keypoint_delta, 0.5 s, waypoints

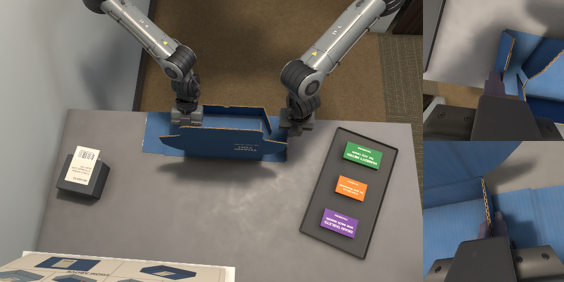R -139 1083 401, -5 83 -55, -100 0 9, 7. L 189 1034 403, 1 100 0, -100 1 8, 0. Base. Camera 1903, -5 94 34, 100 6 0

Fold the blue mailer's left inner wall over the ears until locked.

R500510503495500500504500499 L481502504494500500503500499 B500500500
